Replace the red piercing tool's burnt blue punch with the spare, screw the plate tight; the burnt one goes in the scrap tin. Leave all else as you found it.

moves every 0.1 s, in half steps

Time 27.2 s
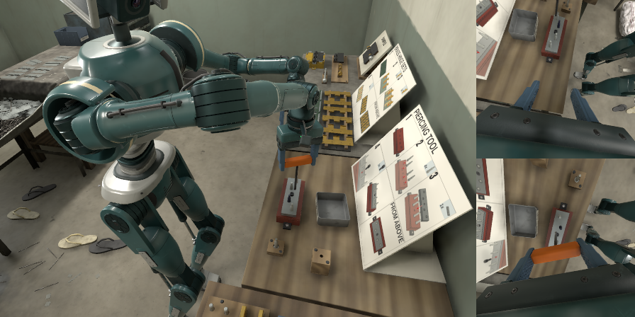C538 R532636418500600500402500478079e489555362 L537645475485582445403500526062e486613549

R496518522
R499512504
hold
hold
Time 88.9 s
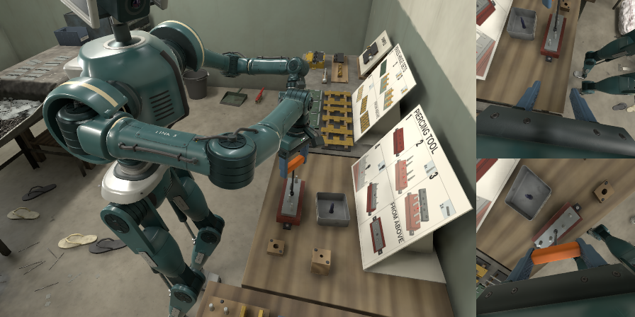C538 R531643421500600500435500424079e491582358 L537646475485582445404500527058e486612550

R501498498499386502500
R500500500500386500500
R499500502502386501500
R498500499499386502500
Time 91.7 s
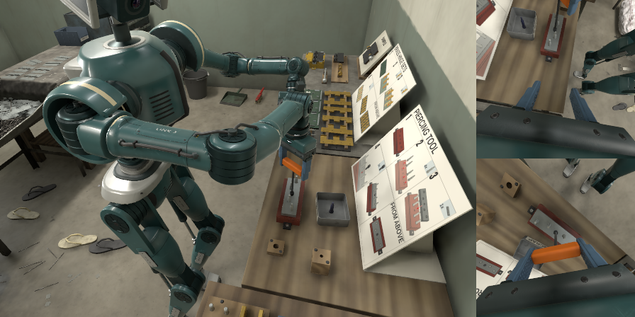C538 R531646421500600499443501582079e491581359 L537646475485582445404500527058e486612550

R500502500500558500500
R500502500500586500500
R500502500501606498500
R500502500501614498500
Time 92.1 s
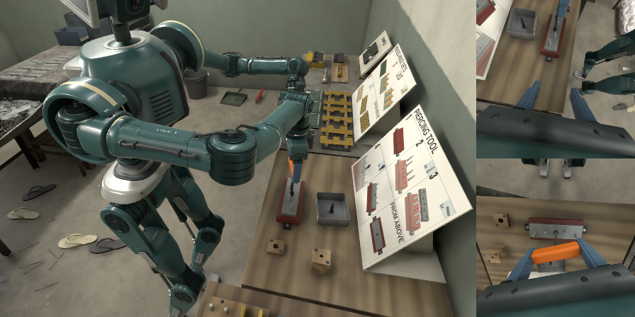C538 R531646421500600499499501600079e491581359 L537646475485582445404500527058e486612550

R500502500501614498500
R500502500500616500500
R500502500500616500500e500498500
R499502502501616498500
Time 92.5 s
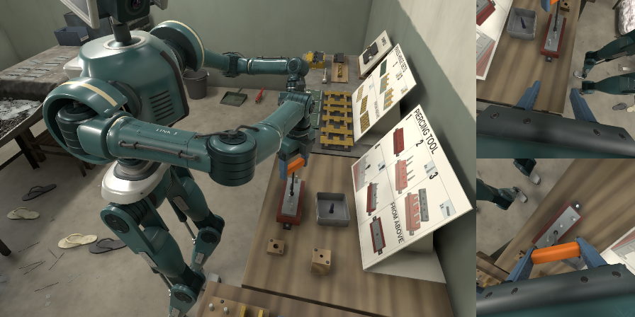C538 R532646421499600499583501556079e491581359 L537646475485582445404500527058e486613550

R499502502500616497500
R499502502501614498500
R500502500501616498500
R500502500501616498500
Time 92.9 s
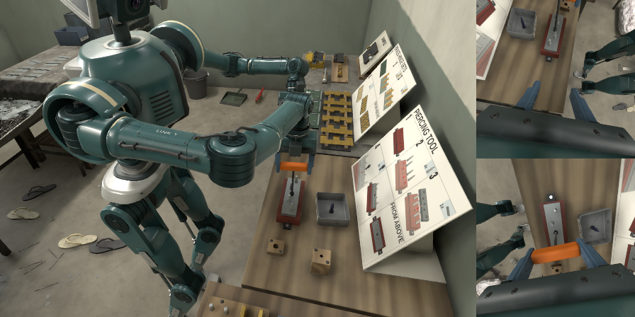C538 R531646421499600499599500483079e491582358 L537646475485582445404500527058e486613550

R500502500501616498500
R500502500501616498500
R500502500501616498500
R499502502500614500500
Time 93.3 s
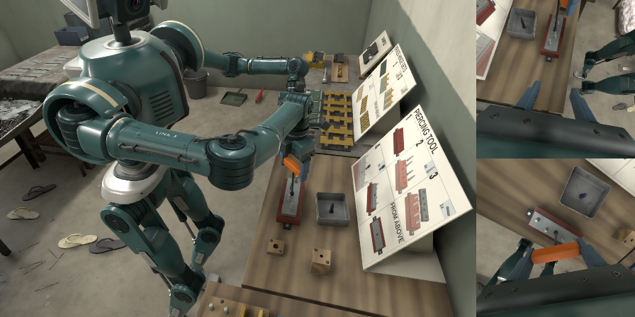C538 R531646421500600500539500408079e491583358 L537646475485582445404500527058e486613550

R499502502500616500500
R499502502501616498500
R500502500501616498500
R502502501500614500500
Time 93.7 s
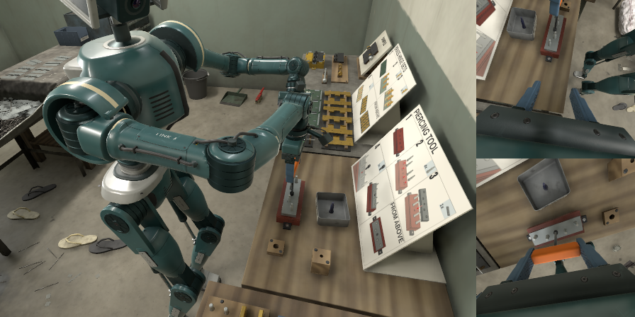C538 R531646421500600500454500411079e490584358 L537646475485582445404500527058e486612550

R502502501500614500500
R500502500501616498500
R500502500501612498500
R500502500500594500500
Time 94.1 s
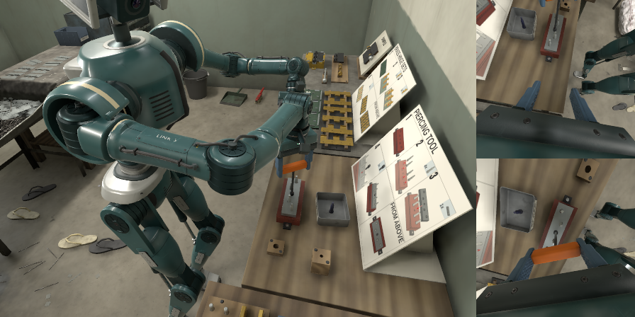C538 R531646421500600500403500476079e490586358 L537646475485582445404500527058e486613550

R502500501500568500500
R500492500500532500500
R500484500500498500500
R500484500500468500500
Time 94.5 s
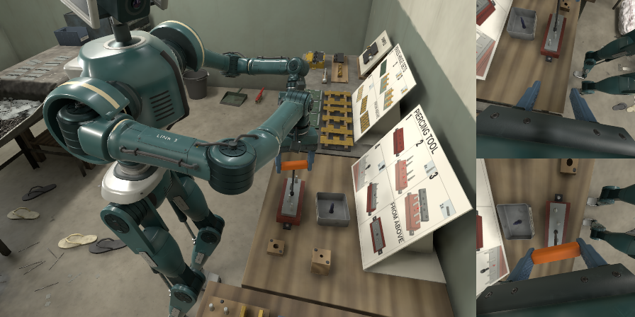C538 R532644421500600499400500491079e490586358 L537646475485582445404500527058e486613550

R499494502500444500500
R500500500500416500500
R500500500499396502500
R500500500499388502500
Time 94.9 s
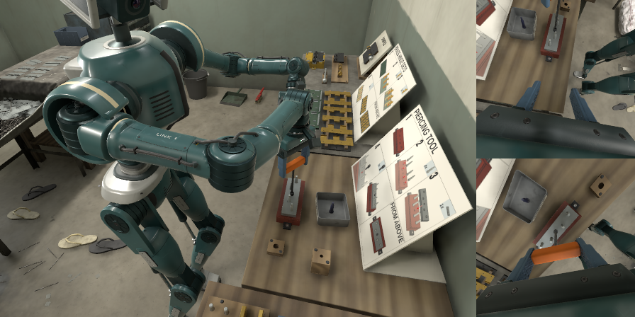C538 R531644421500600499421500439079e491584358 L537646475485582445404500527058e486613550

R500498500500386500500
R500498500502386501500
R498500499500386503500
R500500500499386502500
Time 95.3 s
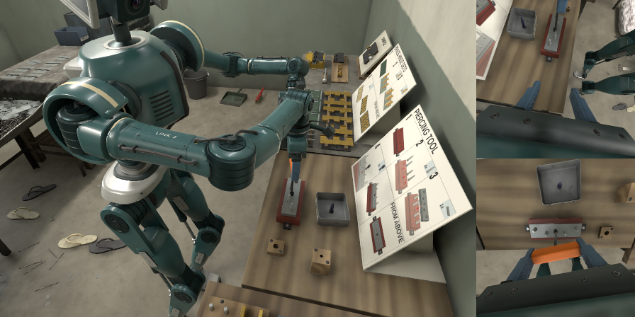C538 R531644421500600500506500400079e491583358 L537646475485582445404500527058e486613550

R500500500500386500500
R500500500502386501500
R501500498502386501500
R500500500500386500500
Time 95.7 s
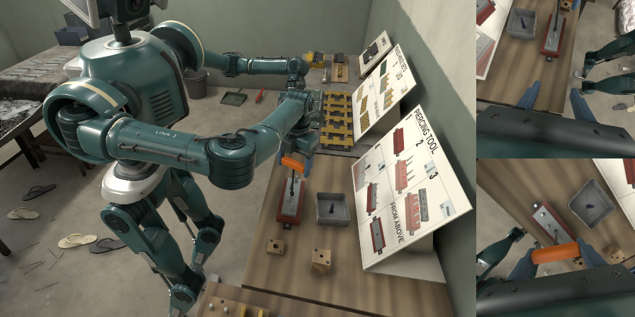C538 R531644421499600500580501441079e491582358 L537646475485582445404500527058e486613550

R500500500499384502500
R500500500499386502500
R500500500500386500500
R500498500502386501500
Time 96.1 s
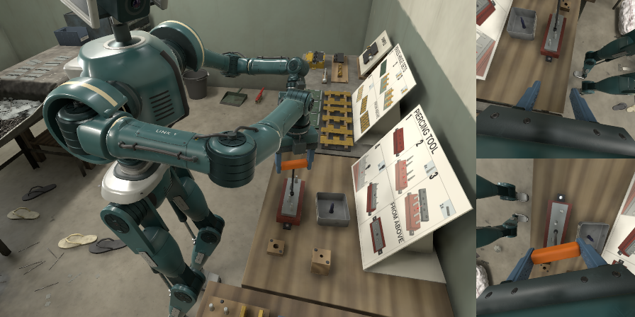C538 R531644421500600500597500523079e491581358 L537646475485582445404500527058e486613550

R500498500500386503500
R500500500499384502500
R500500500499386502500
R500500500500386500500
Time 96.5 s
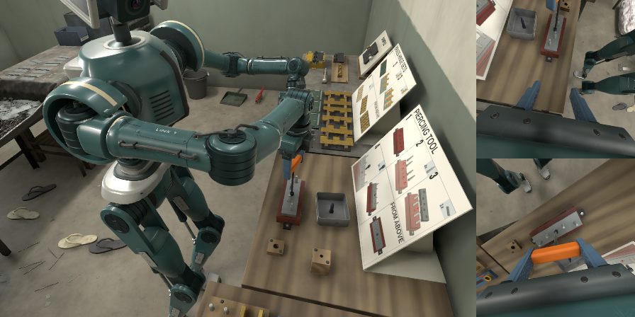C538 R531643421499600499545501590079e491581359 L537646475485582445404500527058e486613550

R500500500500386500500
R501500498499386502500
R500500500499388502500
R500500500499406502500
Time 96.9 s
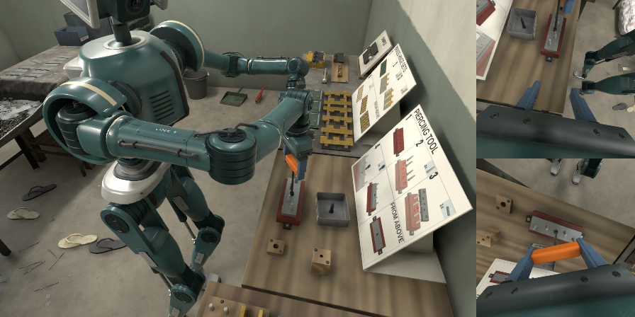C538 R531644421500600499463501593079e491580358 L537646475485582445404500527058e486613550

R500500500499432502500
R500504500500462500500
R500510500
R500512500500498500500
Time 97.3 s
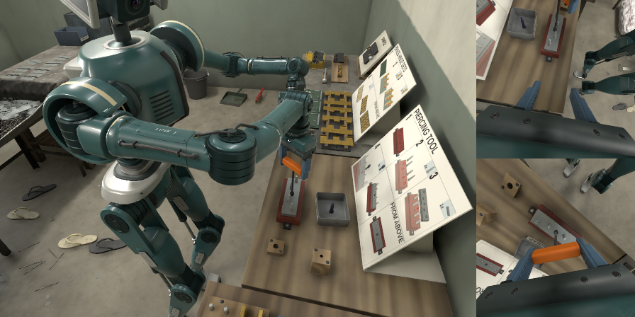C538 R531645421500600499442501581079e491580358 L537646475485582445404500527058e486613550

R500510500
R500506500
hold
hold
R500502500500528500500
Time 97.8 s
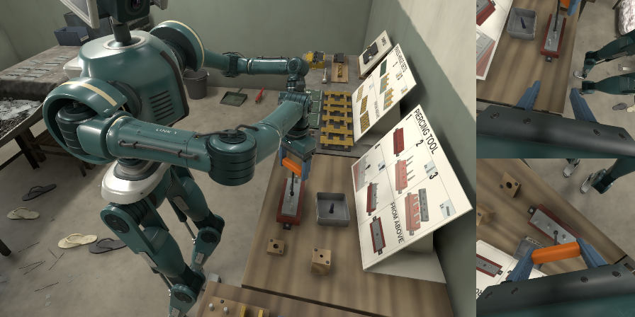C538 R531646421500600499444501583079e491581359 L537646475485582445404500527058e486612550

R500502500500558500500
R500502500500584500500
R500502500501604498500
R500502500501614498500
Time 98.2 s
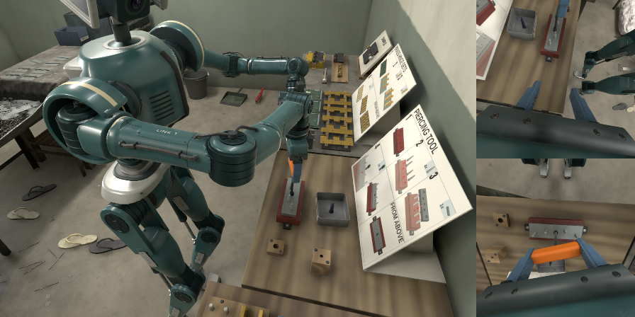C538 R531646421500600499509501600079e491582359 L537646475485582445404500527058e486613550

R500502500501616498500
R500502500500616500500
R500502500500614500500
R500502500501614498500
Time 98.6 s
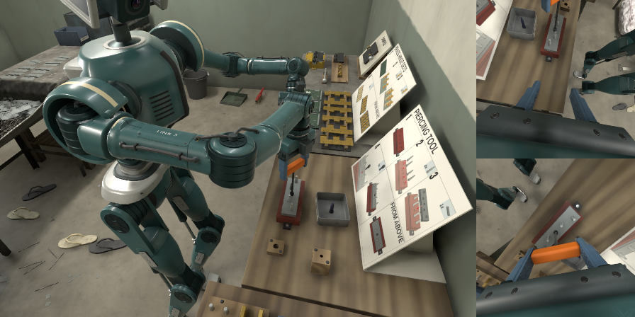C538 R532646421499600499576502565079e491583359 L537646475485582445404500527058e486613550

R498502499501616498500
R500502500501616498500
R499502502500616500500
R499502502498616499500e498500499
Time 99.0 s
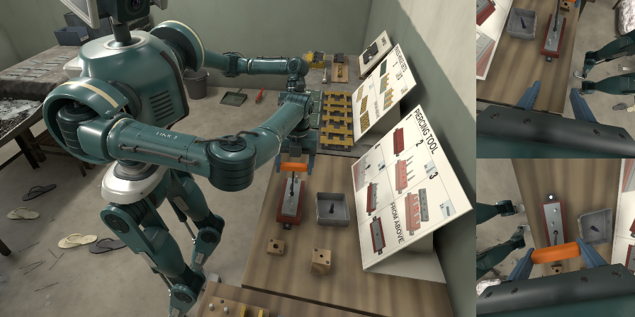C538 R531646421499600500596501472079e491584358 L537646475485582445404500527058e486613550

R499502502498616499500
R500502500501616498500
R500502500501616498500
R500502500501614498500
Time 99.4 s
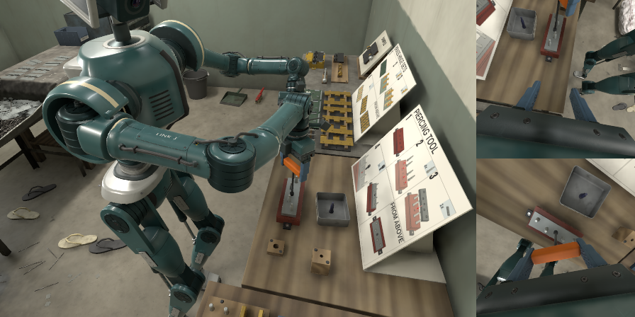C538 R531646421500600500539500408079e490584358 L537646475485582445404500527058e486612550

R500502500500614500500
R500502500500616500500
R500502500501616498500
R499502502500614497500
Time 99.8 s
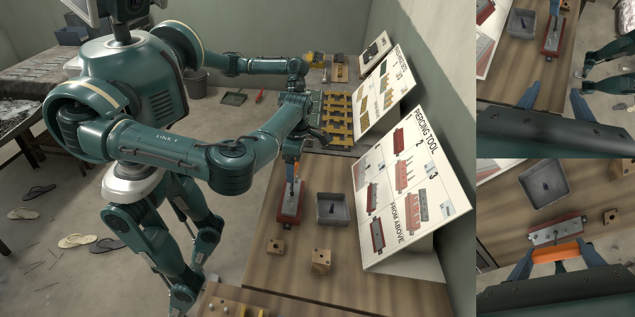C538 R531646421500600500464500407079e490586358 L537646475485582445404500527058e486612550

R502502501500616500500
R502502501500616500500
R500502500501612498500
R500502500500594497500
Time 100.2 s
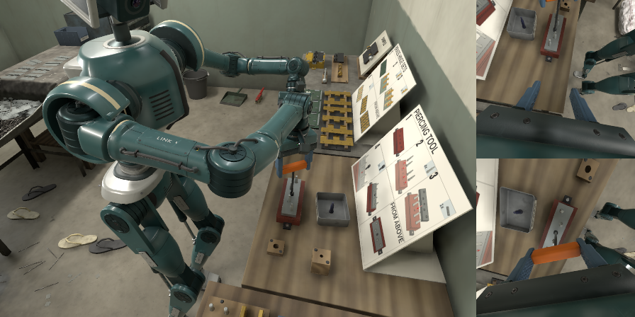C538 R531646421501600499403500476079e490588358 L537646475485582445404500527058e486612550

R500500500500568500500
R500492500500532500500
R500484500500498500500
R500484500500468500500
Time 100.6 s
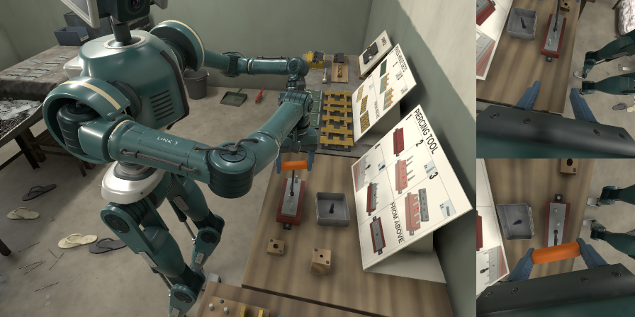C538 R531644421500600499400500492079e490588358 L537646475485582445404500527058e486612550

R500494500500444500500
R500500500499416502500
R500500500499396502500
R500498500502388501500
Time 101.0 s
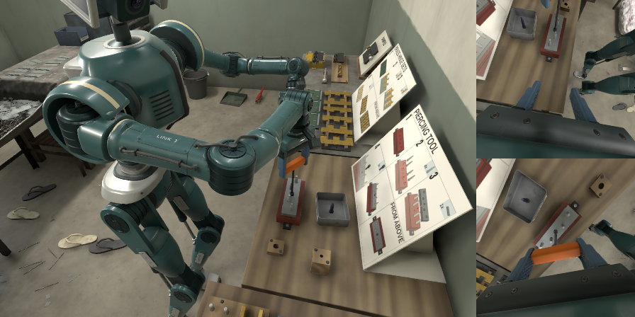C538 R531644421500600499427500431079e490586358 L537646475485582445404500527058e486612550

R500498500502386501500
R500500500500386500500
R500500500499386502500
R500500500499386502500
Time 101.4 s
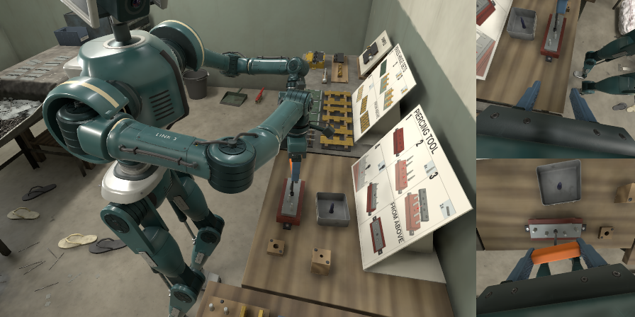C538 R531644421500600500495500400079e490585358 L537646475485582445404500527058e486612550

R500500500502386501500
R500500500502386501500
R500500500500386500500
R500500500499386502500
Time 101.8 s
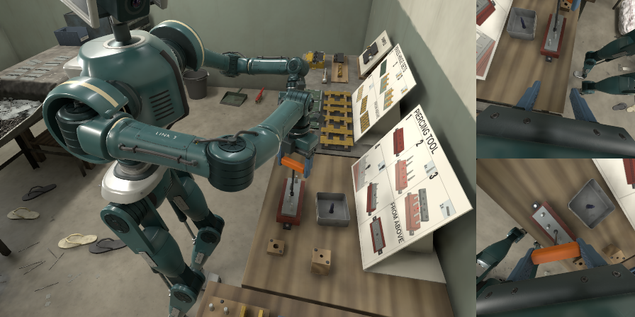C538 R531644421500600500580500440079e491583358 L537646475485582445404500527058e486612550

R500498500499384502500
R500498500500384503500
R500500500502386501500
R501500498500386500500
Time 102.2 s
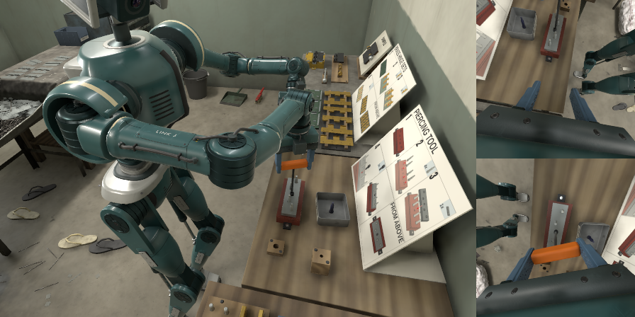C538 R531644421499600500597501524079e491582358 L537646475485582445404500527058e486612550

R501500498499386502500
R500500500499386502500
R500500500500386500500
R500500500502386501500
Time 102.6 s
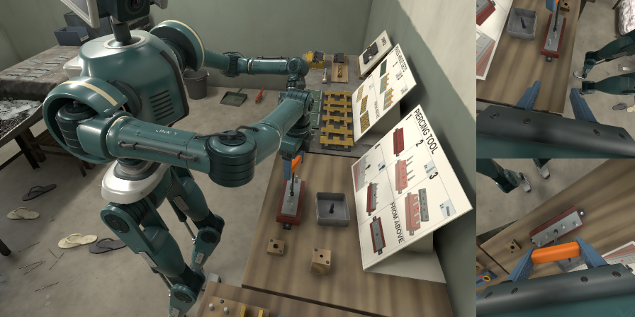C538 R531644421500600499544501590079e491581358 L537646475485582445404500527058e486612550

R500500500500386503500
R500500500499386502500
R500498500499388502500
R500498500500408500500
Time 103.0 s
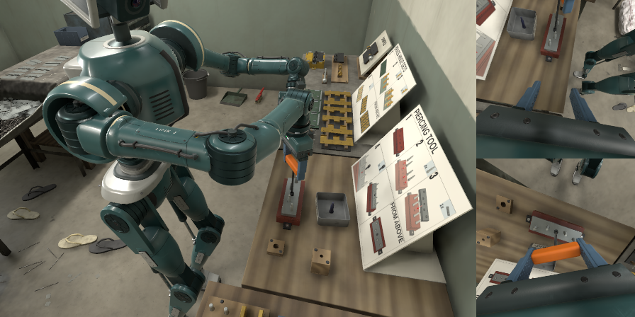C538 R531644421500600499463501593079e491581359 L537646475485582445404500527058e486612550

R500502500500432500500
R500506500500462500500
R500510500
R500512500500498500500
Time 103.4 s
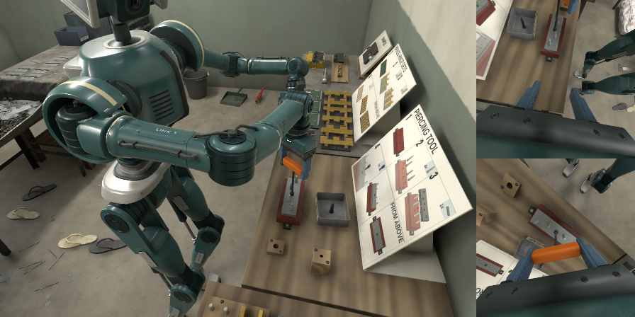C538 R531645421500600499442501581079e491581358 L537646475485582445404500527058e486612550

R500510500
R500506500
hold
hold
R500502500500526500500
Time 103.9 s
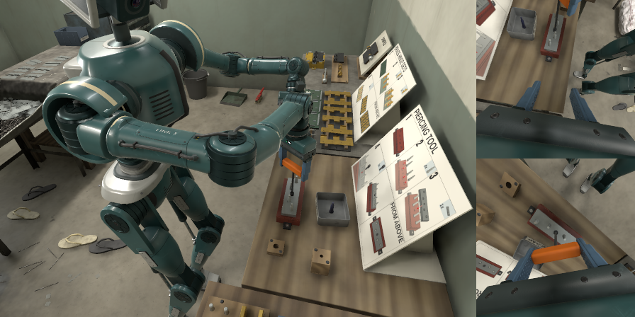C538 R531646421500600499444501583079e491582359 L537646475485582445404500527058e486612550

R500502500500558500500
R500502500500586500500
R500502500500606500500
R500502500500614500500
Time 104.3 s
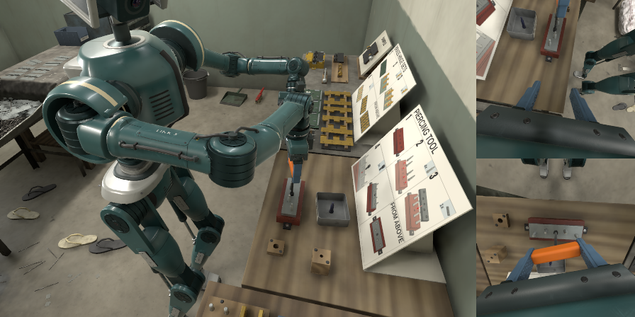C538 R531646421499600499498501600079e491582359 L537646475485582445404500527058e486612550

R500502500500616497500
R500502500500616497500
R500502500501614498500
R500502500501614498500
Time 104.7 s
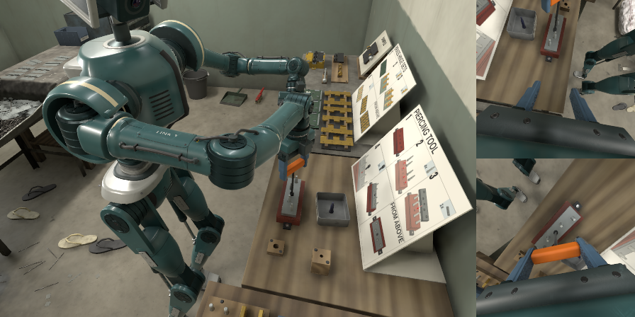C538 R531646421499600499576501565079e491583359 L537646475485582445404500527058e486612550

R500502500501616498500
R500502500501616498500
R500502500501616498500
R500502500501616498500
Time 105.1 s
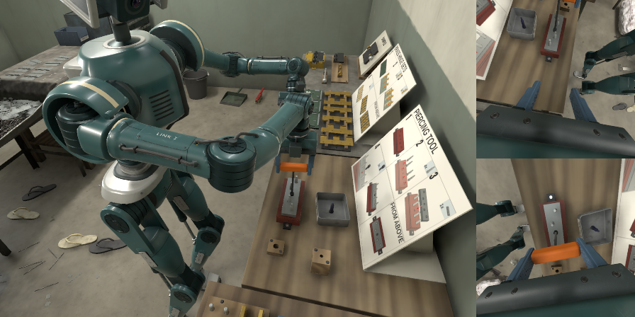C538 R531646421499600500596501472079e491585358 L537646475485582445404500527058e486612550

R500502500500616500500
R499502502500616500500
R499502502498616499500
R499502502500616497500
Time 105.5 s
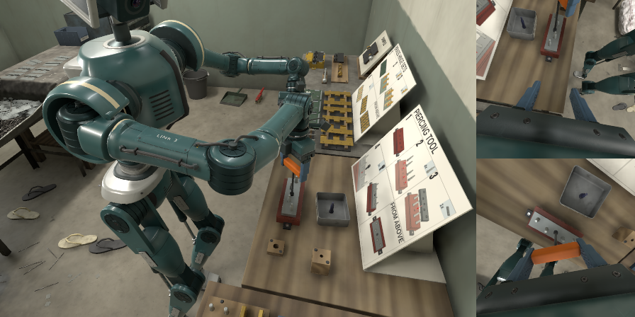C538 R531646421500600500549500413079e490586358 L537646475485582445404500527058e486612550

R500502500501614498500
R500502500501616498500
R500502500501616498500e500502500
R500502500500616500500
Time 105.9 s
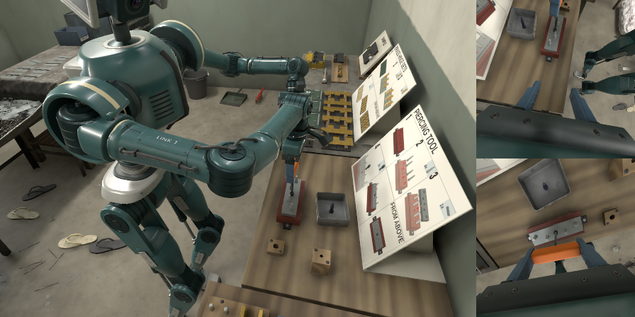C538 R531646421500600500454500411079e490587358 L537646475485582445404500527058e486612550

R502502501500616500500
R500502500498616499500
R500502500500612497500
R500500500501592498500
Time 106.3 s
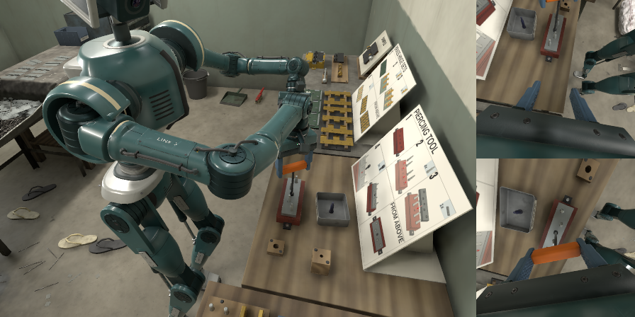C538 R531646421500600499405500468079e490589358 L537646475485582445404500527058e486612550

R500500500500568500500
R500492500500534500500
R500484500500498500500
R500484500500466500500
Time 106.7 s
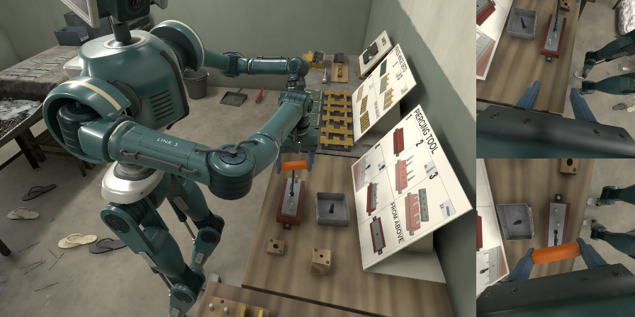C538 R531644421500600499400500491079e490589358 L537646475485582445404500527058e486612550

R499494502500444500500
R500498500500418500500
R500498500499396502500
R500500500499386502500
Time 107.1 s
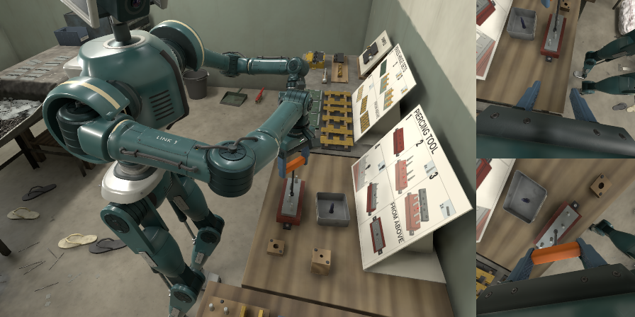C538 R531644421500600499427500431079e490587358 L537646475485582445404500527058e486612550

R500502500500386503500
R500500500502386501500
R500498500500386500500
R500500500500386500500
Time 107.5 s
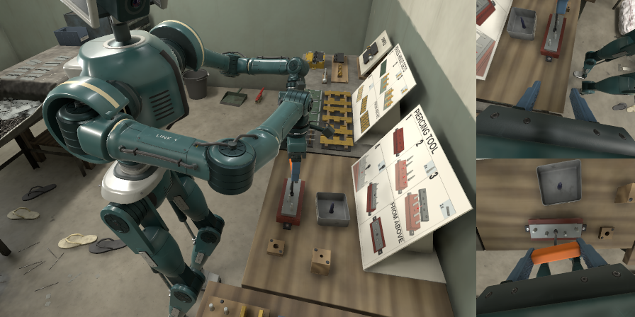C538 R531644421500600500506500400079e490585358 L537646475485582445404500527058e486612550

R500500500500386503500
R501500498500384503500
R500500500500384500500
R500500500500386500500
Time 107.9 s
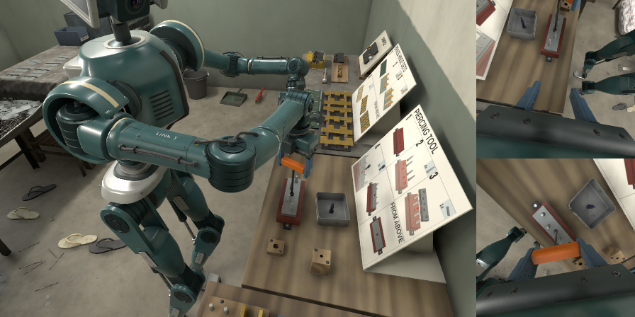C538 R531644421499600500574500433079e491584358 L537646475485582445404500527058e486612550

R500498500499386502500
R500498500500386503500
R500500500502386501500
R501500498500386500500
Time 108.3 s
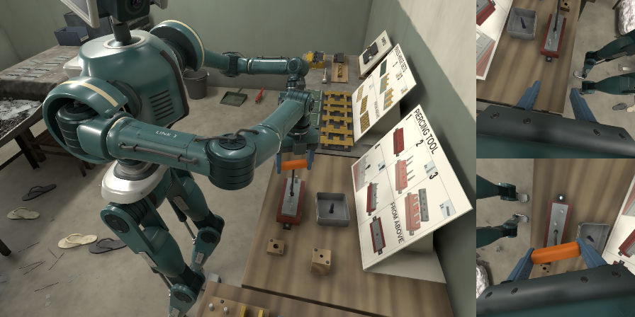C538 R531644421499600500597501524079e491583358 L537646475485582445404500527058e486612550

R501500498499386502500
R500500500499386502500
R500500500499384502500
R500500500500384503500
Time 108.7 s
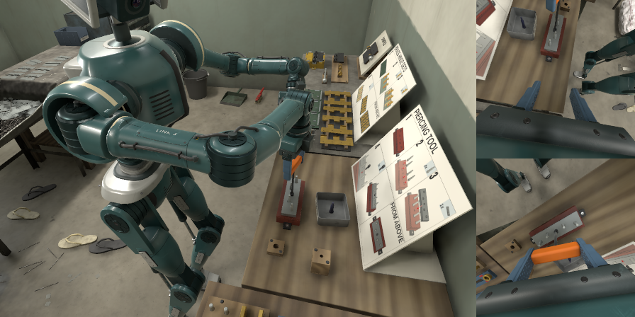C538 R531644421499600499544502590079e491582359 L537646475485582445404500527058e486612550

R500500500500386503500
R500500500500386500500
R500498500500390500500
R500498500500408503500
